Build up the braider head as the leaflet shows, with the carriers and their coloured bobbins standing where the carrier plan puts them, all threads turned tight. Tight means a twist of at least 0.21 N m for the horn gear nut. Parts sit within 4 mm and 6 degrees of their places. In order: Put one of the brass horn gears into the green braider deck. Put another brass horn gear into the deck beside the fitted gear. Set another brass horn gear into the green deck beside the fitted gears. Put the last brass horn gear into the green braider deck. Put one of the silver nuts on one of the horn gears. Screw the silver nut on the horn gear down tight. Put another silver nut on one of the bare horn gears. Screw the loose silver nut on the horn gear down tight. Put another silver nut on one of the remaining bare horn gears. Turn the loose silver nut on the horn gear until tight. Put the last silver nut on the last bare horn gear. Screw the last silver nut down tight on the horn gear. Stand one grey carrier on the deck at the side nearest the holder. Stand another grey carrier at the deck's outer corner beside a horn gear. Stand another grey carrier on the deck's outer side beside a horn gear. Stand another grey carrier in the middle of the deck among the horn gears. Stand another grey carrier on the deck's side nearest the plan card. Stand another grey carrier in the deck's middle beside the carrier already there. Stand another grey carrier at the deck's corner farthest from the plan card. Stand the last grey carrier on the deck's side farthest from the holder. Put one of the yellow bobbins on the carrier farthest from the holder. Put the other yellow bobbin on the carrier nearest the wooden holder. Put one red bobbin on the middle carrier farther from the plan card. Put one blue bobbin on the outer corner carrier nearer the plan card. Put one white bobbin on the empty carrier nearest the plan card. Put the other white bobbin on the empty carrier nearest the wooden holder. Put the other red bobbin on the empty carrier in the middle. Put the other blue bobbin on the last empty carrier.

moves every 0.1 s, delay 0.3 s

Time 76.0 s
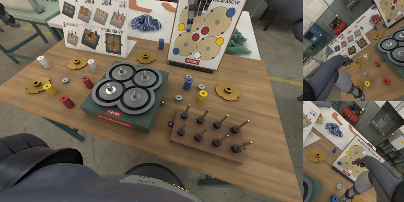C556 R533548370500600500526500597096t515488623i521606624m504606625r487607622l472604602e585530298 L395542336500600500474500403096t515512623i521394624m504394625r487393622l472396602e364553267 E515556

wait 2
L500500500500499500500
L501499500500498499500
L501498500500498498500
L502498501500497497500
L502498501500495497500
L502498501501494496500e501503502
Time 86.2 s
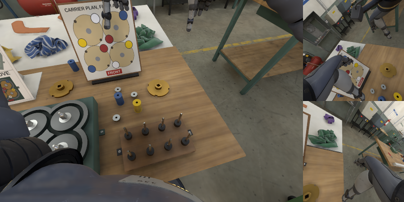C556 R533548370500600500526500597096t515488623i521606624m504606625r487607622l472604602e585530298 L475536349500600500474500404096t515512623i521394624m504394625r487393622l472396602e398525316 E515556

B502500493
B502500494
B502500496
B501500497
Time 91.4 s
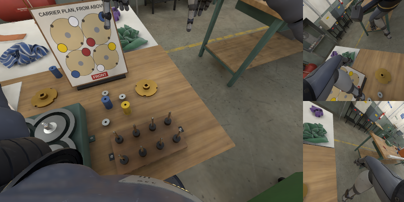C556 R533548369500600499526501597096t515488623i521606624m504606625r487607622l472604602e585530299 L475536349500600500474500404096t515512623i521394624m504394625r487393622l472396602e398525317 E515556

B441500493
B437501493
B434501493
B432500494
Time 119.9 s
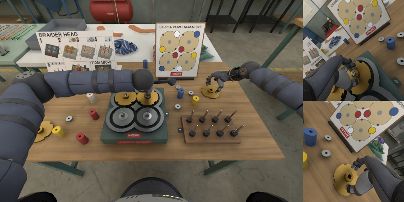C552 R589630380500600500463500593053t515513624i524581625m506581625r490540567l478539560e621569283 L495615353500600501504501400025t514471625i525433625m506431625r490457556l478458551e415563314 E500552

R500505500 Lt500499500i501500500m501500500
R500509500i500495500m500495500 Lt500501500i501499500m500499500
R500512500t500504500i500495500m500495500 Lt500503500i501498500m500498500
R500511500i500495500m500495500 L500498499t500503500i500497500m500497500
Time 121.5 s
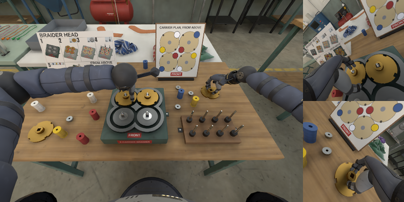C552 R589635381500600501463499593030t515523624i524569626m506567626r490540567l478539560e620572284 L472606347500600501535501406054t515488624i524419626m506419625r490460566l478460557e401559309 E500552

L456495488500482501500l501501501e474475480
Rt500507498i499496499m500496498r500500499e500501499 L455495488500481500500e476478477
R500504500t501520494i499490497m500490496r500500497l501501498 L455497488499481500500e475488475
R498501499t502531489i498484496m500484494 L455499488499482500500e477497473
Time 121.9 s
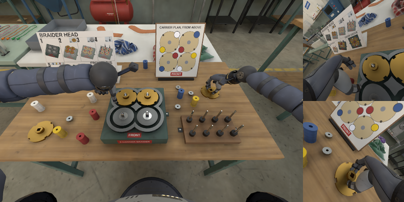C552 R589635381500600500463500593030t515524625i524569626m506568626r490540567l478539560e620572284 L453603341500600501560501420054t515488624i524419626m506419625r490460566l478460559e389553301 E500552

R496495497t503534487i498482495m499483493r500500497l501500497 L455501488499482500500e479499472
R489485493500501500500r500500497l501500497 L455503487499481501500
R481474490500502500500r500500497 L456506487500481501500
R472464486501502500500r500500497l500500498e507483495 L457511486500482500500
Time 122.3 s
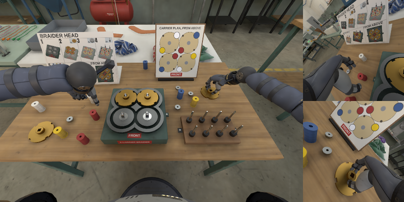C552 R589636381500600500463500593026t515526624i524568625m506567625r490540564l479539558e620572284 L432602336500600501580500440054t515488624i524419626m506419625r490460566l479461560e378549289 E500552

R467459481501503500500r500500497l500500498 L457516486500482500500
R465459479501504500500 L458519487500482500500
R465462479500504500500i497483494r500501497l500501498 L460521488500482500500
R464463480499504501500 L460521489500481500500
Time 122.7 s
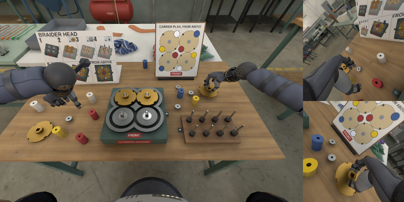C552 R581627376500600500465500594024t515527624i525567626m505566625r490540561l479539555e622568281 L413604330500600500593500464054t515488624i524419626m506419625r490460566l479461560e369549276 E500552

R463463480500503501500 L460521488500481501500
R462466478500503500500r499501498l500501498 L459521487500482501500
R462469478500504500500 L460521488500482500500
R460476477499504500500e488493518 L460521488500482500500
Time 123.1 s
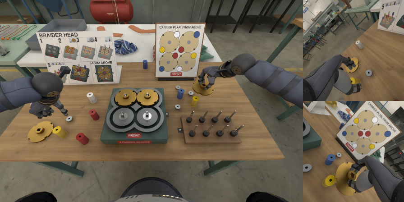C552 R566611367500600500471500596024t515527624i524567625m505566625r490541558l479540553e624563281 L395613325501600500600499492054t515488624i524419626m506419625r490460566l479461560e365552266 E500552

R457485475499503500500r500502499l500501499e486495520 L462521489500483500500
R455493474500503500500e481499523 L468519490500486500500
R454498474500504500500 L476516492500489500500
R454502473500504500500 L486511495501493501500
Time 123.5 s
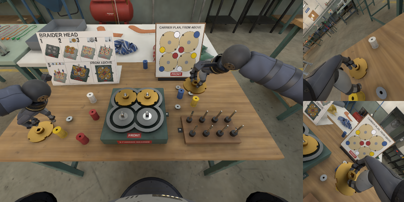C552 R549599358500600501476499597024t515527624i524567625m505566625r490541556l478541551e620561287 L377623320500600500598500520054t515488624i524419626m506419625r490460566l479461560e363553259 E500552

R454504473499503500500 L493507497500497501500
R454506473499503500500 L498503499500499500500
R454507473500503500500
R454507473500504500500e456509525
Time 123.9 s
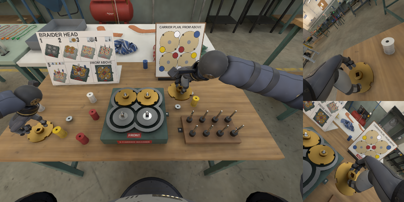C552 R529598346500600501482499598024t515527624i524567625m505566625r490543555l478542551e610562297 L366630317500600500593500537054t515488624i524419626m506419625r490460566l479461560e362554256 E500552

R456507474500504500500e453507522
R463507478500503500500e458508516
R471507483e467506511
R482505489500501500500
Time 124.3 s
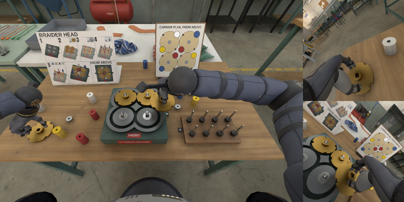C552 R509602334500600500487500599024t515527624i524567625m505566625r490543555l478542551e592566309 L366631317500600500593500538054t515488624i524419626m506419625r490460566l479461560e362554256 E500552

R491502494
hold
hold
hold
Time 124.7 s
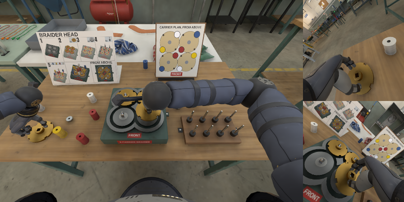C552 R496606327500600501491500600024t515527624i524567625m505566625r490543555l478542551e577569314 L366631317500600500593500537054t515488624i524419626m506419625r490460566l479461560e362554256 E500552

R500498499500501501500
hold
R500499499500502501500
R500501499500502501500
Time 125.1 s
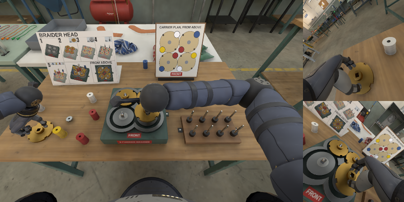C552 R495606327500600500491500600024t515527624i524567625m505566625r490543555l478542551e576570314 L366631317500600500593500537054t515488624i524419626m506419625r490460566l479461560e362554256 E500552

R500505499
R501508499
R501508499
R500508499
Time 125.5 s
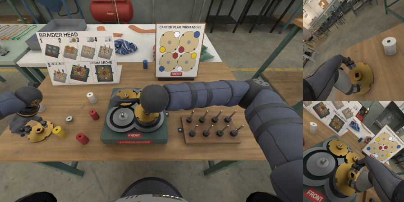C552 R494607326499600500493500600024t515527624i524567625m505566625r490543555l478542551e576571314 L366631317500600500593500537054t515488624i524419626m506419625r490460566l479461560e362554256 E500552

R500509500
R500510499
R500507499
R500504499
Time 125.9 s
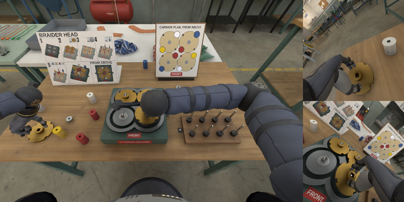C552 R495612326499600500493500600024t515527624i524567625m505566625r490543555l478542551e577573313 L366631317500600500593500537054t515488624i524419626m506419625r490460566l479461560e362554256 E500552

hold
hold
R501500499t503525492i497486496m501489496 L499502500t500496500i500504500m500504500
Rt501509498i499495499m500496499 L499505500t500495500i500505500m500505500
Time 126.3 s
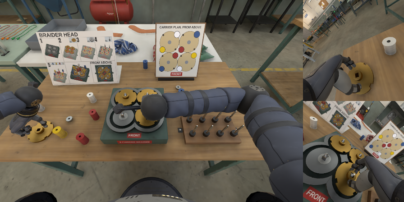C552 R494616326499600500493500600024t515527624i524567625m505566625r490543555l478542551e577575312 L366631317500600500593500537054t515488624i524419626m506419625r490460566l479461560e362554256 E500552

Rt500499500i500501500m500501500 L500508499t500495500i500505500
Rt500498500i500502500m499502500 L500511499t500496500i500506500m501505500
R500498500t500497500i500503500m500503500 L500510500t500496500i500506500m501505500
R501494501500501500500t500496500i500503500m500503500 L500507500i500506500m500505500
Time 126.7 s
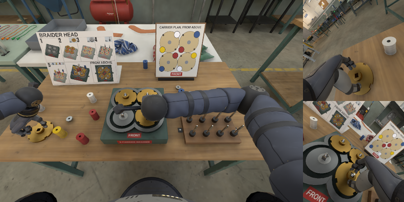C552 R495616326498600501493499600026t515526624i524568626m505567625r490543555l478542551e577576313 L365633317500600500593500538047t515484624i524422626m506422625r490460566l479461560e363555257 E500552

R503488504t500488500i500511500m501511500r500498504l500498504 Lt500496500i500506500m500505500
R507484510500502500500t500490500i500509500l500499503e506488502 L501505500m500505500
R514482520500505500500i499506500m501507500r500498507l501498506e512485501 Lt500496500i500507499m500505500
R521483529499507500500t500498500r500500504l501500503 Lt500496500i500507499m500505500
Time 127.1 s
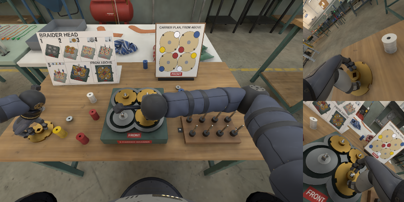C552 R495615327499600501494499600032t515524624i524571626m505570625r490543555l478542551e577575313 L365635317500600500593500538039t515481624i524427626m507427625r490460566l479461560e362556258 E500552

R526487538499508500500r500500503l500500503 Lt500496500m500505500
R530493543500508499500r500500502l500500502 Lt500496500i500505500m500501500
R532497544500509499500r500500502 Lt500495500i499500500
R532499544500510500500r500500502e517492494
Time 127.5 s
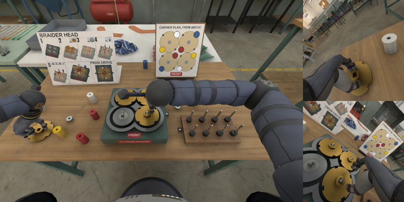C552 R501607334498600500501500600050t515514624i524580626m506579626r490541562l478540556e582570313 L365635317500600501593500538031t515478624i524432625m506433625r490460566l479461560e362556258 E500552

R532500545500510500500r500500502l500500501 Lt500494499i499504499m500503499
R532501545501509500500 Lt501482495i499511497m500510496r500500498l500499498
R530503543501509500500r500499501 Lt503471490i498518495m499516494r500500497l501500497
R529508540500510499500l501499501 Lt503467488i498519494m499517493
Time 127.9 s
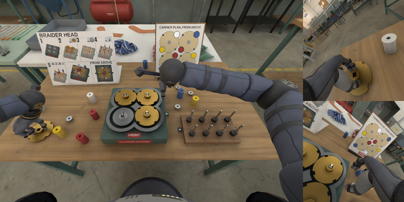C552 R515605353499600500514500599050t515514625i523580626m506579626r490541564l478540558e590567310 L365635317500600501593500538030t515477625i524432625m506432625r490460566l479461560e362555258 E500552

R526518536500510499500 Lr500500497l501500497
R522528532501509500500e497507500 L500504500r500500497
R518538527501509500500 L501500500l500500498
R515543523500509499500 L503495500500502500500r500500497l500500498
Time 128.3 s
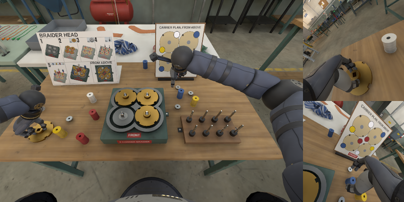C552 R529607372499600500529501596050t515514625i523580626m506579626r490540566l478540559e593566309 L365635317500600501593500538026t515475624i524434625m506434625r490460563l479461557e362556258 E500552

R512541518500507499500 L507485501500506500500
R510533513501506500500 L512472501500509500500r500499497l500499498
R507521506 L518463501500513500500
R503511502501501500500 L522458501500516501500
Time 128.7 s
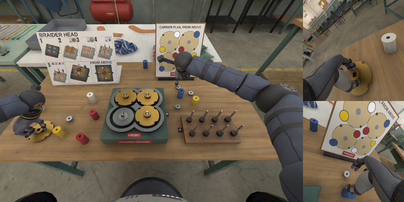C552 R539624385500600499543501590050t515514625i523580626m506579626r490540566l479539560e589573309 L367634316500600500594500535026t515475624i525434625m506434625r490460560l479461554e363555256 E500552

R501505501 L523458502500517500500r500499498l500499498
R500502500 L523460502500518500500
L525462502500518500500
L527465502500518500500r499498499l500499500
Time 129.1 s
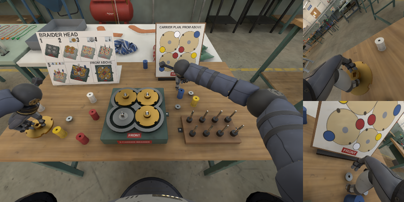C552 R541632388500600500547500588050t515514625i523580626m506579626r490540566l479539560e587576309 L373621317500600500598500518026t515475624i525434625m506434625r490459558l479460553e362553253 E500552

L531472503500518500500e500494505
Re501498500 L535480504500518500500e502494511
L539489504500518500500e504496517
L542495504500518500500e505498522
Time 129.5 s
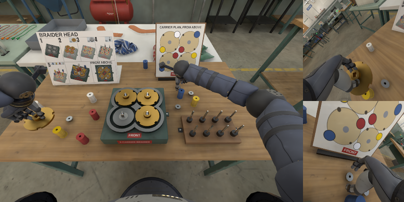C552 R541633388500600500547500588050t515514625i523580626m506579626r490540566l479539560e587576309 L384606318500600500600500491026t515475624i525434625m506434625r490458556l478459551e361551251 E500552

L544497504500518499500e508499526
L545498504500518499500e509499528
L545498504500518500500e510499530
L544498504500517500500t505467487e513499532
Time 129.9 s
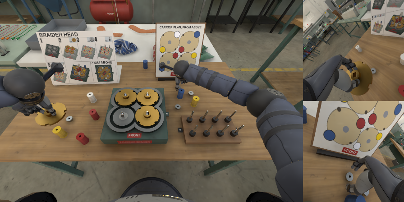C552 R541633388500600500547500588050t515514625i523580626m506579626r490540566l479539560e587575309 L401601320499600500593501464026t515475624i525434625m506434625r490457556l478458551e363549259 E500552

L544498504500517499500e515497531
L544497504500518499500
L544497504500518500500
L544498504500518500500
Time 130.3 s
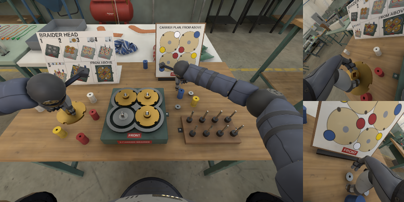C552 R541633388500600500547500588050t515514625i523580626m506579626r490540566l479539560e587575309 L422601322500600500578500437026t515475624i525434625m506434625r490457556l478458551e369549276 E500552

L544500504500518500500
L544501504500518499500e523499528
L543503504500518499500e524500526
L541504504501517500500e524502525
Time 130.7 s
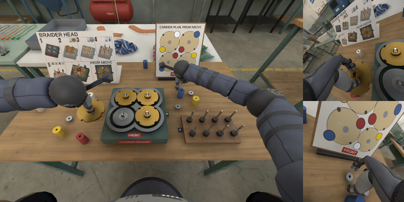C552 R541632388500600500547500588050t515514625i523580626m506579626r490540566l479539560e587575309 L439601324500600500560500420026t516475624i525434625m506434625r490457556l478458551e376548287 E500552

L536505503501515500500e522502521
L528505502500511499500e517502514
L517504501500507499500t503468488i496518494e510501507
L508502500500504500500
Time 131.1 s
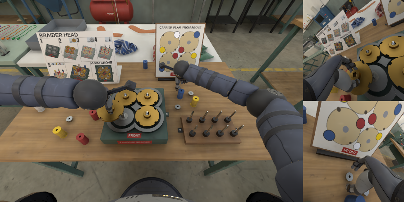C552 R541633388500600500547500588050t515514625i523580626m506579626r490540566l479539560e587575309 L458603326499600500537500407026t516475624i525434625m506434625r490457556l478458551e387550299 E500552

hold
hold
hold
hold
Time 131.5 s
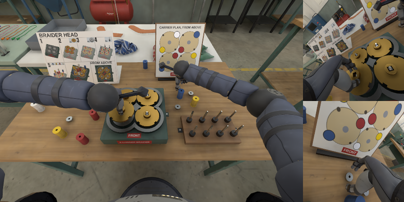C552 R541633388500600500547500588050t515514625i523580626m506579626r490540566l479539560e587575309 L467606327500600500525500403026t516475624i523434625m506435625r490457556l478458551e393550303 E500552

L500498500501501499500
hold
L499499499500502499500
L500499499500503499500
L500500499500503499500t502468488
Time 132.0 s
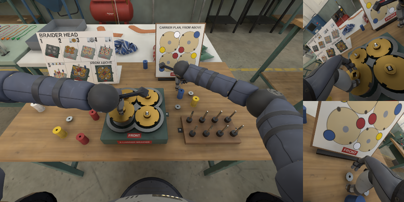C552 R541633388500600500547500588050t515514625i523580626m506579626r490540566l479539560e587575309 L467606327500600500524500403026t516475624i523434625m506435625r490457556l478458551e392551303 E500552

L499501499500503499500
L499505499500502499500
L500508499
L500509499
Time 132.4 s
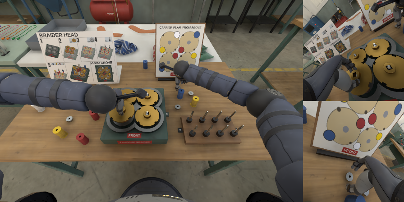C552 R541633388500600500547500588050t515514625i523580626m506579626r490540566l479539560e587575309 L467607327502600500521500402026t516475624i523434625m506435625r490457556l478458551e391551302 E500552

L501508500
L501509499
L500509499
L500507500
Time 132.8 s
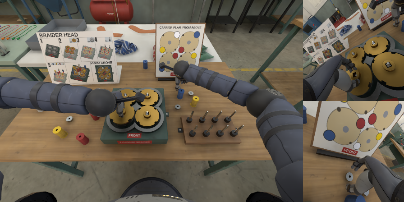C552 R541633388500600500547500588050t515514625i523580626m506579626r490540566l479539560e587575309 L467611327502600500519500402026t516475624i523434625m506435625r490457556l478458551e390554301 E500552

L500504500t501468488m500515494
L501501499
hold
hold
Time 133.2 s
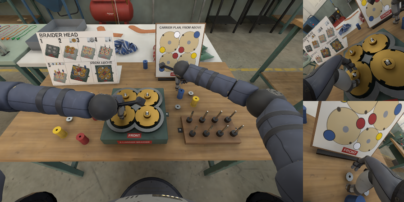C552 R541633388500600500547500588050t515514625i523580626m506579626r490540566l479539560e587575309 L467616327502600500519500402026t516475624i523434625m506435625r490457556l478458551e390557301 E500552

R500502500t500504500i500495500m500495500 L500501500t501475492i499514496m499512495
R500505499t500505500 Lt500491498i500505499m500504499
R500509499t500505500i500494500m500495500 Lt500501500i500499500m500499500
R500512500t500505500i500494500m500495500 L500500499t500502500i499498500m500498500
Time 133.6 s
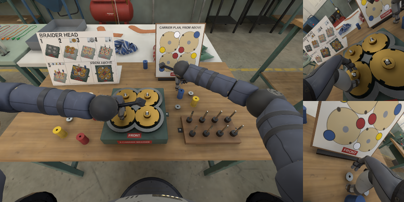C552 R541633388500600500547500588050t515514625i523580626m506579626r490540566l479539560e587576309 L467616327502600500519500402026t515475624i523434625m507434625r490457556l478458551e390557301 E500552

R500511500t500505500i500494500m500495500 L500498499t500503500i499496500m500496500
R500507500i500493500m500494500 L499495500t500503500i499496500m500496500
R500504499t500505500i500493500m500494500 L495489502t500510500i500488500m500488500r500502504l501502503e493491496
Rt500506500i500493500m500494500 L489486506500501500500t500508500i501491500m500490500r500501503l500501503e489487491
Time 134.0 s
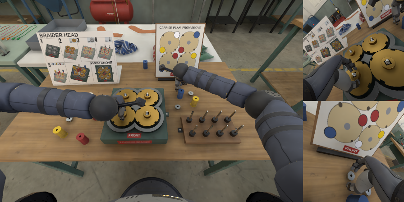C552 R541637388500600500547500588039t515519625i523573626m506573626r490540566l479539560e586577309 L467616327502600501519500402030t515477624i523432626m506433625r490457556l478458551e390557301 E500552

Rt500506500i500492500m500494500 L478487512500502500500m500493500r500502507l500501504e479489480
Rt500507499i500492499m500494499 L468490517500502500500r500500504l500501502e472490471
Rt500507500i500491499m500494500 L458495521500502500500r500500504l501502504
Rt500502500i500496499m500495500 L453499523500503500500r500500502
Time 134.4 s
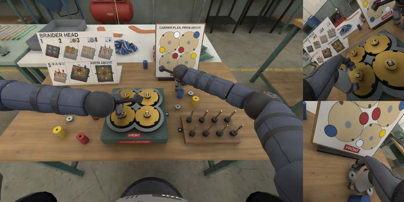C552 R541637389500600500547500588029t515522625i524566626m506566626r490540566l479539560e586578309 L464612328503600501519500402047t515484624i523422626m506422625r490458559l478459553e387553299 E500552

Rt501512497i499492497m500496498r500500499l500500499 L451499524500503500500r500500502l501501504
Rt502521493i497488495m500492495r500500497l500500497 L451500525500503501500r500500502l501500502
Rt503530489i497484494m500488493l501500497 L452503525500503501500t500499500r500500502
Rr500500497 L452506524r500501501
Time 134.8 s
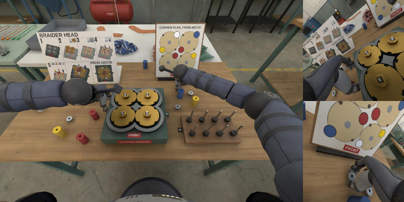C552 R541637389500600501547499588022t515525625i525563627m506561626r490540566l479539560e586578309 L447609337502600500515500401051t515486624i524421626m506421625r490459563l478461557e374551284 E500552

Ri497484495r500500497l501501498 L453511523500502500500r500501501e491499480
R500503499l500500498 L455517523500503500500e494499486
R499500499r500500497l500500498 L456521523501503501500
R497495498499499500500t504528490r500500497l500500498 L457523522501503501500
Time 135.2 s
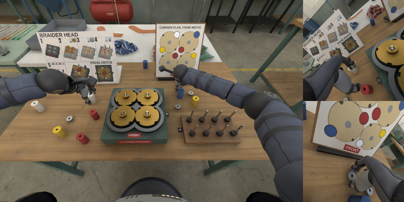C552 R541637389500600500547500588019t515526624i524562626m507560625r490540563l479539557e586578309 L426610347501600500511500401050t515486624i524421626m506421625r490459566l479461559e367551270 E500552

R492484494500497500500 L461522519
R487472490500495500500t503521494i498487495m499492496r500501497l500501498 L467519515501502500500
R482465486500492500500t503520495m499492497l500501498e506484503 L477513510
R478461483500490500500t503523493i498486495m499491496e505482504 L486507506500501501500
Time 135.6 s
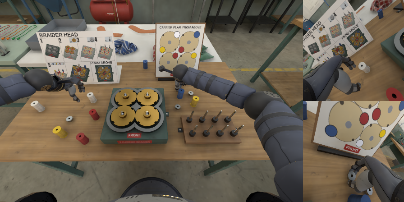C552 R540636387500600500546500589019t515527624i524562626m507561625r490540559l479540554e587577308 L404620358501600500506500400050t515486624i524421626m506421625r490460566l479461559e365552266 E500552

R475460481499490500500t504526492i497485495m499490496r499501499l500501499e503482504 L494503503
R474462481499489500500t504529490i497484495m499489495l500501499
R471467479500489500500i497484494r499502499
R467475477500489500500i497483494
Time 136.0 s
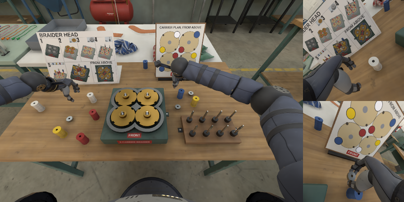C552 R533622382500600501536499593020t515526625i524562626m507560625r490541557l479541552e589572309 L395625362501600500504500400050t515486624i524421626m506421625r490460566l479461559e365553267 E500552

R464485474499489500500
R462493472499489500500
R460497472500490500500e482499507
R461500472500490500500e480499507
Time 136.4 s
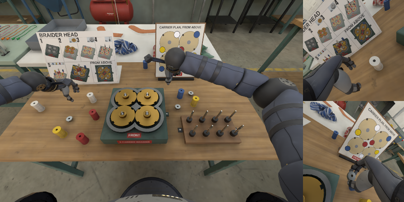C552 R520608373500600501520499598019t515527625i524562626m506560625r490542556l478542551e587566312 L395625363500600500503500400050t515486624i524421626m506421625r490460566l479461559e365553267 E500552

R466501475500491501500
R473503480500493501500
R484503488500496500500
R492503494499498500500
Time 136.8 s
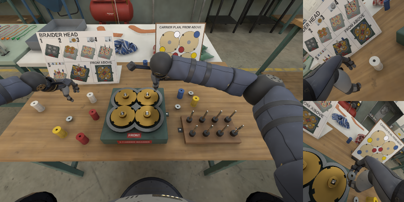C552 R503606361501600500504500600019t515527625i524562626m506560625r490542556l478542551e580566314 L395625363500600500504500400050t515486624i524421626m506421625r490460566l479461559e365553267 E500552

hold
hold
hold
hold
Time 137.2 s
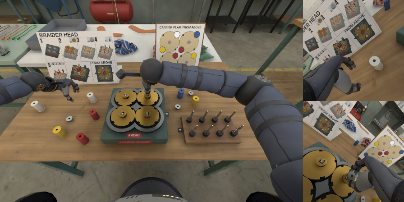C552 R494608355500600500497500600019t515527625i524562626m506560625r490542556l478542551e575568315 L395625363500600500504500400050t515486624i524421626m506421625r490460566l479461559e365553267 E500552

hold
L500500501
hold
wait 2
R501500500
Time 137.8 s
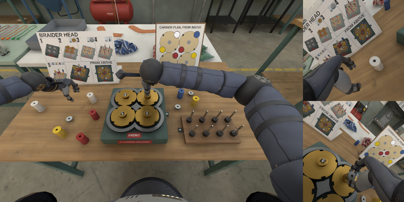C552 R494608355500600500497500600019t515527625i524562626m506560625r490542556l478542551e575568315 L395625363500600500504500400050t515486624i524421626m506421625r490460566l479461559e366553267 E500552

R501501501
R502502501501500501500
R502503501
R502504500501499501500
R501505500
R501507500
